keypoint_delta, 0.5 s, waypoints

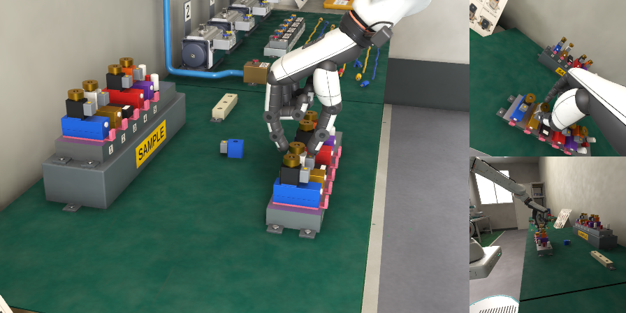R 111 399 940, 0 100 -2, -97 1 25, 15, tips 22 41 176, 22 91 179, 10 63 100, -14 58 88, -31 57 79. Base. Camera 517, 1 41 91, 100 -2 0

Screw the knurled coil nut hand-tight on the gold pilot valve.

R500501501492499503506499499t500504500i500496499m499498506r500498505l501498505 B500500500
